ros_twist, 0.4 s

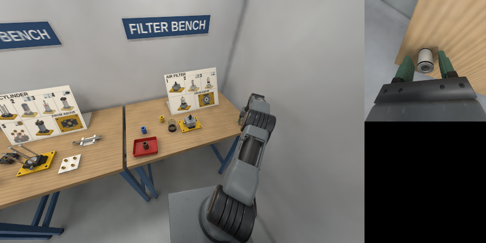R 546 -377 35, 0 0 -100, 61 79 0, 56. Camera 20 154 659, 69 -11 -72, -16 -99 0

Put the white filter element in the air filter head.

twist: {linear: {x: 0.000, y: -0.001, z: -0.014}, angular: {x: 0.00, y: 0.00, z: 0.00}}
gripper: {position: 0.016}
